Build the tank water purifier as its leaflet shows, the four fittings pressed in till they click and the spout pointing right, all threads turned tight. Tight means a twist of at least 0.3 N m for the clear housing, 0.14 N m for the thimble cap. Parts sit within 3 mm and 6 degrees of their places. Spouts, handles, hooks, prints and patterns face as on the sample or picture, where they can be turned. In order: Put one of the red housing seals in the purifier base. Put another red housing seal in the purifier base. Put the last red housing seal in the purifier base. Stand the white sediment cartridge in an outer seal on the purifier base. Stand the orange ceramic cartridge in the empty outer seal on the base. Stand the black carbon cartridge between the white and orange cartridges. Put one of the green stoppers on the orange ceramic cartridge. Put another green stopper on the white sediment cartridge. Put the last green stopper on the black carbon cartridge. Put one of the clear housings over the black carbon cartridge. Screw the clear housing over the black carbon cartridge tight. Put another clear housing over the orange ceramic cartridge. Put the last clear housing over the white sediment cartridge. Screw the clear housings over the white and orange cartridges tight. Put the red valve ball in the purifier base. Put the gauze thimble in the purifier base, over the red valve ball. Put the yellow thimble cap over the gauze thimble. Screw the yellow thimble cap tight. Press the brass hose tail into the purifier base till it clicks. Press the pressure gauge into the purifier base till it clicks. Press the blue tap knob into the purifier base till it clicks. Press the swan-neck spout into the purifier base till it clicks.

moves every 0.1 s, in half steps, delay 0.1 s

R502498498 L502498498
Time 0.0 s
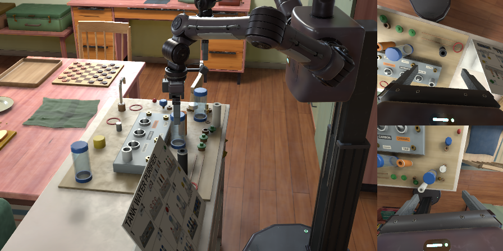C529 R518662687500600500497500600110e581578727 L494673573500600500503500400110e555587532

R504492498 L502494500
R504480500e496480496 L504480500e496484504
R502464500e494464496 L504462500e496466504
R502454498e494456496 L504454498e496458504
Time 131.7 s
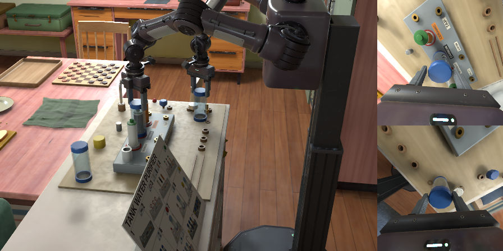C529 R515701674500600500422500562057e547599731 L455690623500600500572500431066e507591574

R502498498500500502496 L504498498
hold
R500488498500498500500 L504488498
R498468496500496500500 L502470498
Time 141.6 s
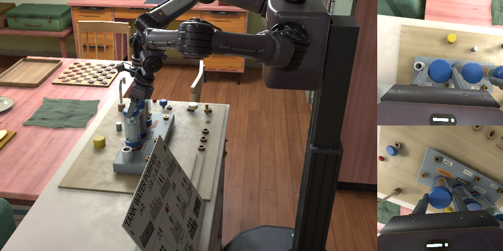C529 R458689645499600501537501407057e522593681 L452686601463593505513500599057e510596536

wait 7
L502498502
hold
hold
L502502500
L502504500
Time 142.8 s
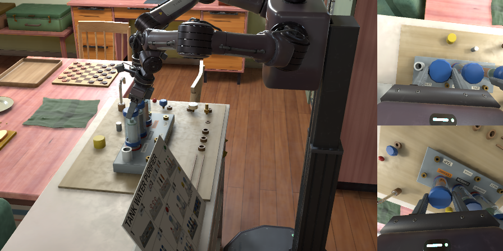C529 R458689645499600501537501407057e522593681 L452686601463593505513500599057e510596536

L504506502
L504506502
L502504502
L502502502
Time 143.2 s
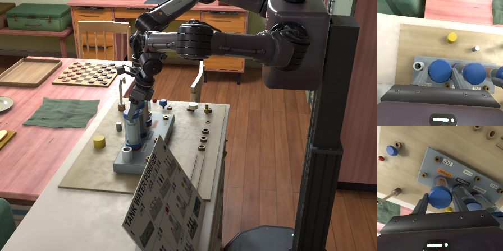C529 R458689645499600501537501407057e522593681 L452688601463593505513500599057e510597536

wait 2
R504502502500500500508 L502502502500498502510
L502502502500498502509
L502502502500500500500
hold
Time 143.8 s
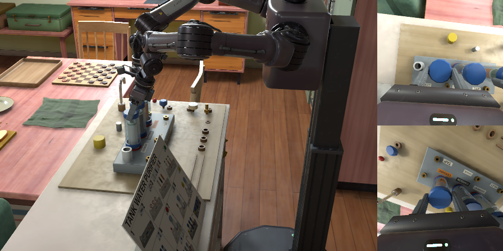C529 R458689645499600501537501407057e521593681 L452688601462593505513500599057e510597536

hold
hold
L502500500499486494500
L502500500500462482500
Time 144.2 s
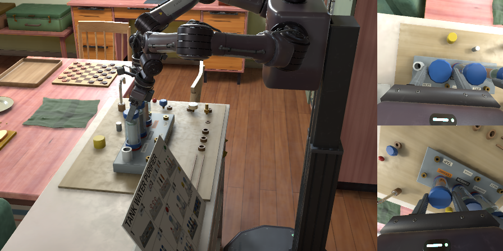C529 R458689645499600501537501407057e522593681 L452688601463593505511500599066e509598537

L504500502502440476500
L506500501506424473500e482502568
L506500501508416473500e488490569
L504498500512414475500e491498555
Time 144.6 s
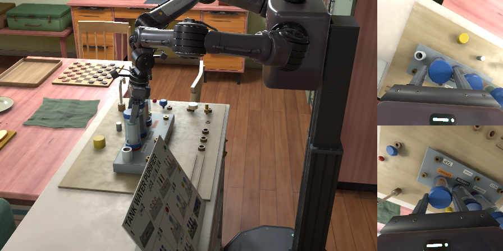C529 R458689645499600501537501407057e522593681 L452689601482598494463499593066e506597550

L502498502514414481500e495506533
L504500500515414485500e496508518
L504500502513414491500e497508508
L502498502506414498500e498506504
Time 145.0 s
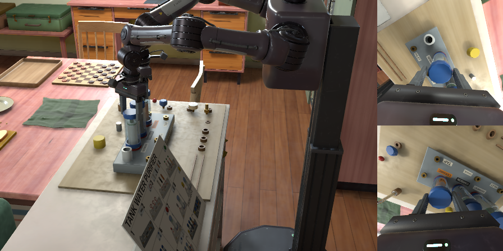C529 R458689645499600501537501407057e522593681 L452689601499600499413500550066e505598553

L504498500502414500500e497506508
L504498500500414500500e497504512
L504500500500412500500e497504512
L502498502500412500500e499504508
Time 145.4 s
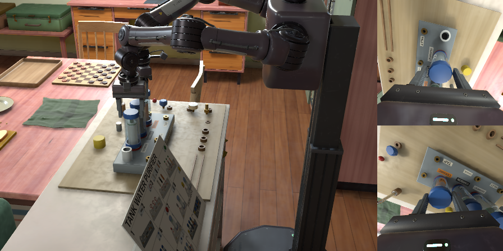C529 R458689645499600501537501407057e522593681 L452689601500600500401500485066e505598552

L502498500500414500500e499504508
L504498500500414500500e499500510
L504498502500414500500
L502498502500414498500e497506514
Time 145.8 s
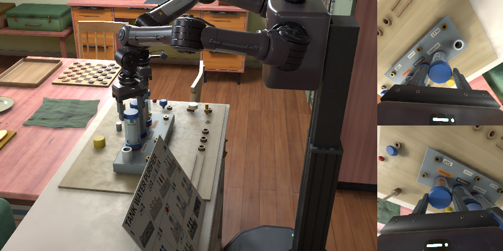C529 R458689645499600501537501407057e522593681 L452689601499600500432499427066e505598552

L502498500500420498500e499498514
L502498502500430500500
L504498500500450500497
L504498500500478500496
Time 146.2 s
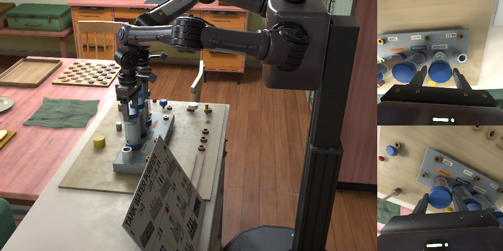C529 R458689645499600501537501407057e522593681 L452689601500600500482500402066e505599553

hold
L502500502500500500497
hold
L504498500500502502497
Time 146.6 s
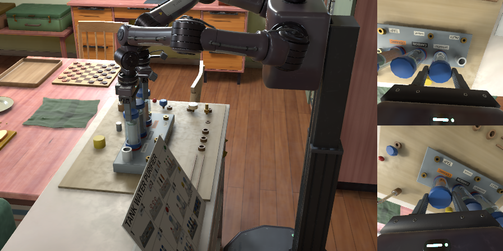C529 R458689645499600501537501407057e522593681 L452689601500600500488500401059e505599553

L504498500
L504498500500500500500
R504502502500516500500 L504498500500516500500
R504502502500548500500 L504498502500546500500
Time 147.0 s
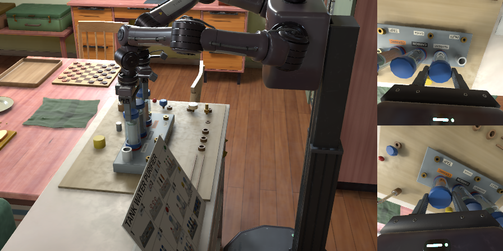C529 R458689645499600501536501407057e521593681 L452689601500600500485500401057e505599552

R504502502500578500500 L504498500500576500500e501484516
R504502502500596500500 L504498500500594500500
R504502502500606500500 L504498500498602500500
R504500502500610500500e496522494 L504498500498606500500e504478522
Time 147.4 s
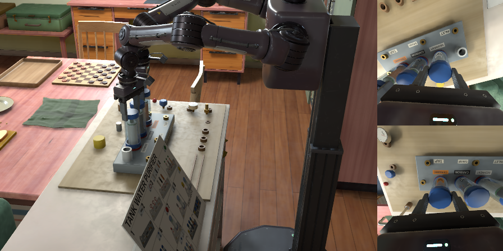C529 R458689645500600501476501403057e520599682 L452689601500600500432500427057e506595554

R504500502500610500500e497512490 L504498500500606500500e502486518
R504500502500610500500e497510490 L504498500500606502500
R504500502500608500500e497506490 L504498500500606502500e499502510
R504500502500608500500e499504490 L502498498498606500500e497512508
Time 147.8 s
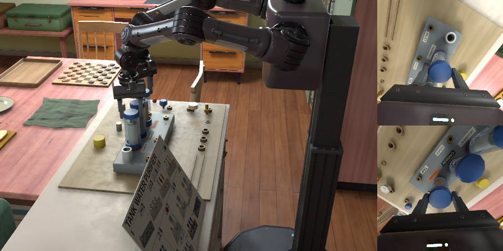C529 R458689645501600501412501453057e520599682 L452689601500600501400500500057e507592555

R504500502500608500500e497506490 L502498498498606502500e497510508
R504500502500610500500e497508492 L502498500500606502500
R504500502500610500500e497506494 L502498500500606502500e499502508
R504500502500608500500e499504494 L502498500500606502500e496510504
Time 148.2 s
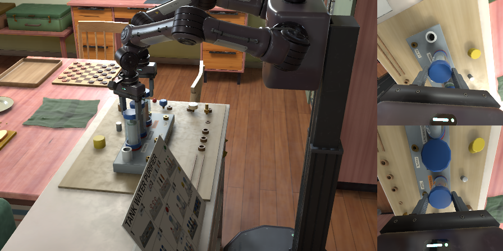C529 R458689645501600500406501534057e520599682 L452689601500600500431500573057e507592555

R504498502500608500500e498508496 L500498500500606502500e498508504
R504498502500608500500e498508496 L500498500500606502500e499506506
R504498502500608500500e499504494 L500498500500606502500e497508506
R504498502500608500500 L500498500500606502500
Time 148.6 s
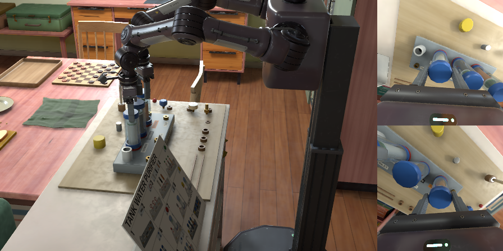C529 R458689645501600499462501592057e520600683 L452689601500600500506500600057e506592555

R504498502500600500500e498516498 L500498500500598502500e499504506
R504498502500588500500 L500498502500586502500
R504498502500562500500 L500498502500560502500e498506504
R504498502500528500500 L500498502500526502500
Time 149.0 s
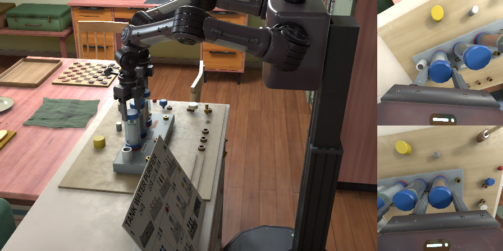C529 R458689645500600499531501595057e520603685 L452689601500600499568500573057e507592555

hold
hold
R504498502500500500510 L502498502500500500509
R504498502500500500509
hold
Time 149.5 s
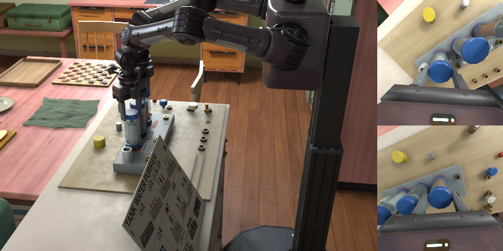C529 R458689645500600499538501593057e520603685 L452689601500600499573500568057e507592556

L502498502
R504498502500494500500 L504498502500494500500
R504498502500466500500 L504498500500466502500
R504498500500434502500 L504498500500432502500
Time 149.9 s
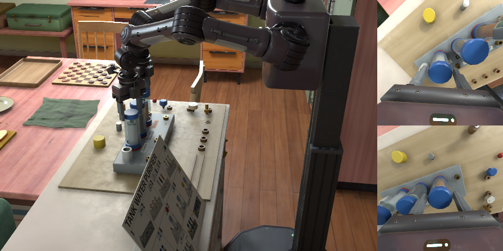C529 R458689646500600499533501595066e520602684 L452689601500600500569500572066e506593555

R504500500500408502500 L504500500502408500500
R504498502500392502500e500478482 L504500500502394500500
R504498502500388500500 L504500500500388498500
R504498502500388502500 L504498500500386498500e495512514
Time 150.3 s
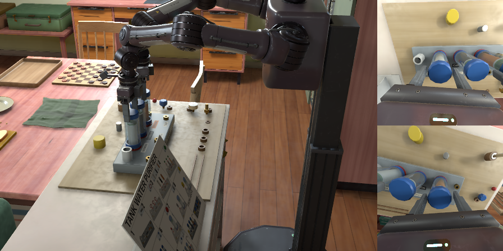C529 R458689646500600499461501592066e521597683 L452689601500600500503500600066e505598553

R504500502500388502500 L504498500500388500500e497502514
R504498502500386502500 L502496502500388500500e499504508
R504496502500386502500e499498484 L504498500500386500500e497504510
R504498500502388500500e497510490 L504498500500386500500e497506510
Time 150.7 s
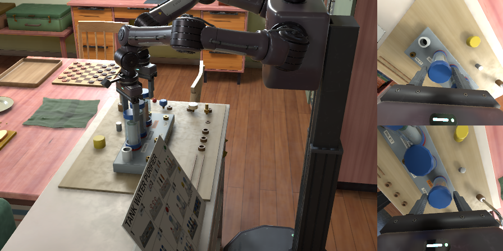C529 R458689645500600499404500530066e522593681 L452689601500600500426500567066e505598553

R504500502502388500500e497510490 L502498502500386500500e497506510
R502498502500386500500e497504490 L502500500500386500500e499502512
R504498502500386500500e499504492 L504500500500386500500e497506510
R504498502500386502500e497504492 L506498501500388500500e499504510
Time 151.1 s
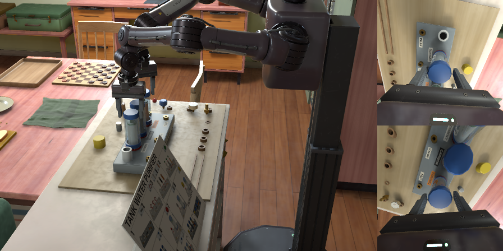C529 R458689646501600500416500446066e522593681 L452689601500600500401500486066e505598552

R504500502500386502500e497506492 L506498499500386500500e499500510
R504498502500390500500e497508492 L504496502500388500500
R504500502500402500500e497508490 L502498502500400498500e497506512
R502500500500420500497e497508492 L502500500500420500497
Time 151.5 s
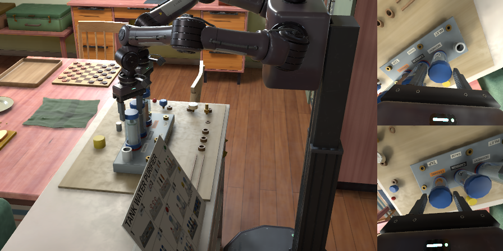C529 R458689645500600500485500401066e522593681 L452689601500600500445500416066e505598553

R504498502500454500496 L502498500500454500496
R504498502500484500500
hold
R504498500500500500497 L504498500500500500497
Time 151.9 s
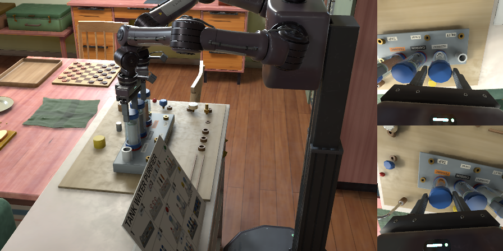C529 R458689646500600500514500401062e522593680 L452689601500600500471500404062e505599553

hold
R504498502500500500497 L504498502500500502497
hold
R504500502500500500497
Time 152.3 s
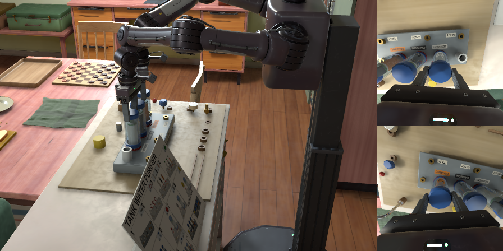C529 R458689645500600500514500401057e522593680 L452689601500600500472500404057e505599552

hold
R504500502500506500500 L504498500500506500500
R504500502500532500496 L504500500500534500500e499492516
R504500502500562500508 L504500500500566500500
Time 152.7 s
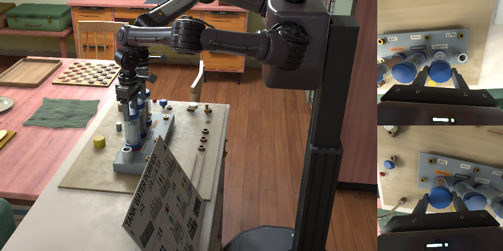C529 R458689645500600500509500400056e521594681 L452689601500600500467500406057e505598553

R504500502500586500500 L504500500500592500500
R504500502500602502500 L504500500498608500500
R504500502500606502500 L504498500498614500500e504476524
R504500502500606500500e496520496 L504498500500614500500e502486518
